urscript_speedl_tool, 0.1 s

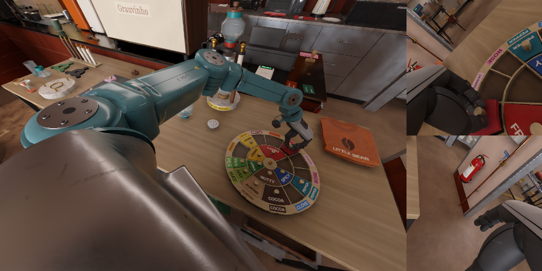R 490 319 -274, 0 100 0, 95 0 31, 96, tips 15 -12 123, 21 106 124, 4 106 125. L 365 469 318, 0 100 0, -89 0 46, 7, tips 15 -36 124, 24 -59 126, 6 -57 125. Base. Head 52 52. Camera 521, 0 78 62, 100 0 0

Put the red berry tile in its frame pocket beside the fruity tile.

speedl(in_tool([0.000, 0.000, 0.000, 0.00, 0.00, 0.00]), a=5) # right
rq_move(0) # right
set_thumb([0.000, 0.000, 0.000]) # right
set_index([0.000, 0.000, 0.000]) # right
set_middle([0.000, 0.000, 0.000]) # right
speedl(in_tool([0.001, 0.001, 0.027, 0.00, 0.00, 0.00]), a=5) # left
rq_move(255) # left
set_thumb([0.000, 0.000, 0.000]) # left
set_index([0.000, 0.000, 0.000]) # left
set_middle([0.000, 0.000, 0.000]) # left
set_base([0.000, 0.000, 0.00])
set_head([0.00, 0.00])
